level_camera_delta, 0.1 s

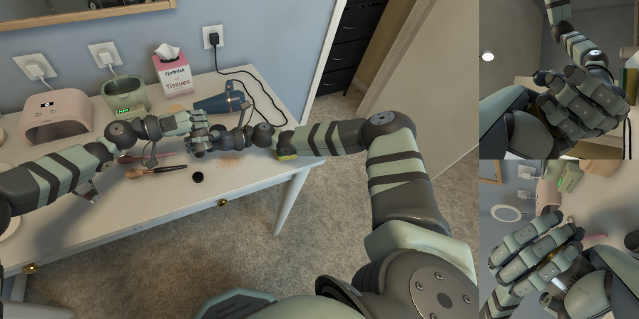R -127 412 372, -70 -45 -56, -70 59 40, 5, tips 14 27 102, 18 48 102, 4 41 102, -10 46 100. L -95 416 435, 60 51 61, -76 61 24, 5, tips 12 -28 102, 17 -53 103, 4 -38 102, -10 -46 102. Camera 541, 0 80 61, 100 0 0

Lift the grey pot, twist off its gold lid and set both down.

R499499499500500500495t502524490i499491497m500499499r500498499 L501499501500499501495t504475489i500517495m500499500r500500500
